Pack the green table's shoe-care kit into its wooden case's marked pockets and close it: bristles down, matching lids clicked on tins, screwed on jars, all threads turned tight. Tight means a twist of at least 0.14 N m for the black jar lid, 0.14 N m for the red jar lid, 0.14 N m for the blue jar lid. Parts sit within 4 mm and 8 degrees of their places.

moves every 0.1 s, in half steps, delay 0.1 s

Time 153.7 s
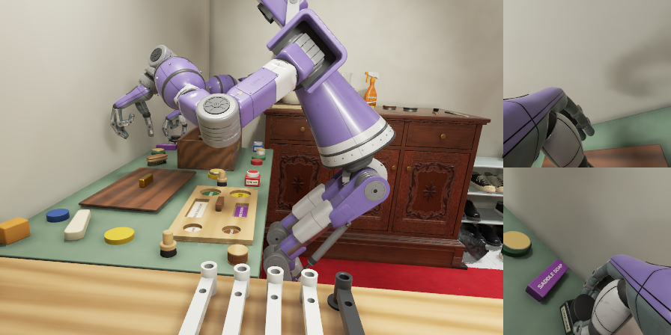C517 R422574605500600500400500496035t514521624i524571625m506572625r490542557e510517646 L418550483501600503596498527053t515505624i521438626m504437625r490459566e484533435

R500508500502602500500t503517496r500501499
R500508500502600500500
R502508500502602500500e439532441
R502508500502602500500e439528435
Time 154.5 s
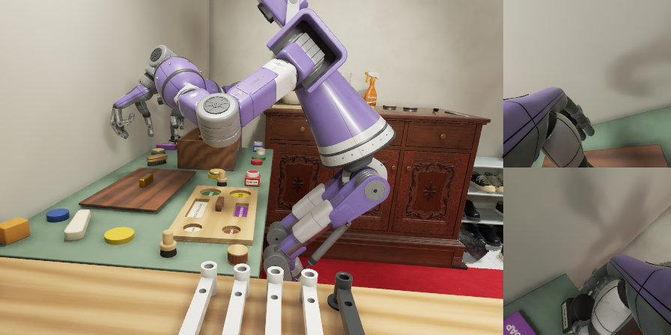C517 R422575605500600500473500596035t515521624i524571625m506572625r490543555e491529626 L417550483501600503596498527053t515505624i521438626m504437625r490459566e484533435

hold
hold
R500502500t501516497m500492498
Rt500508499i499496499m500496499
R500500500500498498500t500499500i500501500m500500501
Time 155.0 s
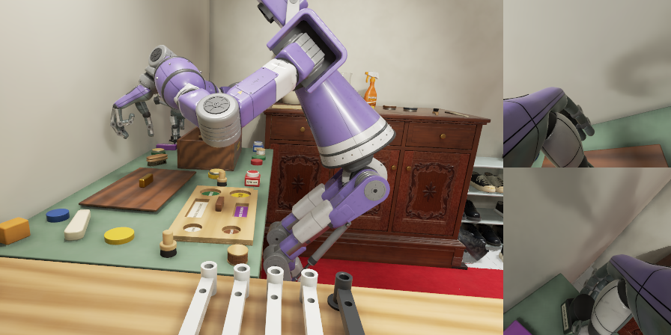C517 R422574605499600500482500598036t515521624i524571625m506572625r490543555e489529623 L418550483501600503596498527053t515505624i521438626m504437625r490459566e484533435

R500500500500500498500m500501500
Rt500499500i500502500m500502500
R500500500t500499500i500502500m500502499
R500498502500498500500t500497500i500503500m500503500
R500496502500484500500t500494500i500506500m500505500r500498504
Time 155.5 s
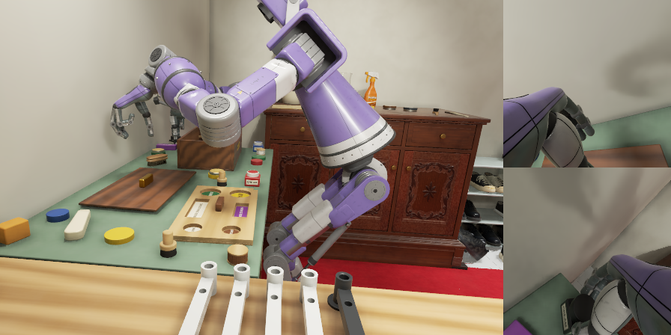C517 R422574605500600500482500598040t515519624i524574626m506574625r490543555e488529623 L417550483501600503596498527053t515505624i521438626m504437625r490459566e484533435

R500496500500466500500t500496500r500497506
R500498500500444500500r500497507
R500500500500428500500r500499506e543480557
R500500502500420500500r500500505
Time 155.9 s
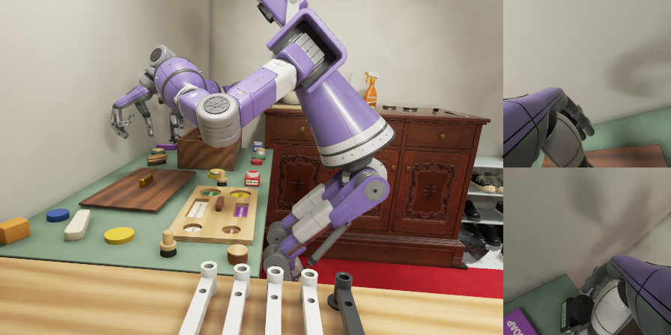C517 R422574605500600501460500592050t515514624i524579626m506579625r490540561e492528628 L417550483501600503596498527053t515505624i521438626m504437625r490459566e484533435

R500500500498418500500r500501503
R500500500498418500500
R500498500498418500500
R500498500498420500500e543468541
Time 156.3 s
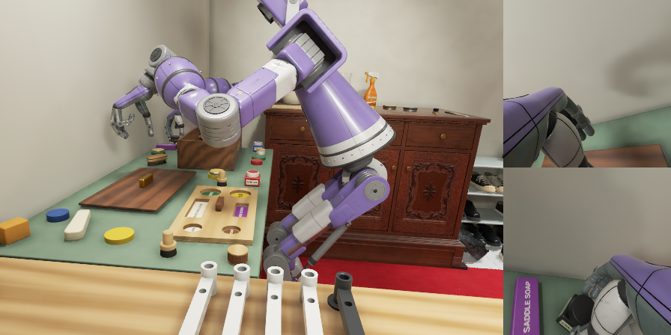C517 R422574605500600501416500554050t515514624i524580626m506579625r490540566e502523639 L417550483501600503596498527053t515505624i521438626m504437625r490459566e484533435

R500500502498420500500
R500500502498434500500
R498498500498452502500
R498498500498474502500
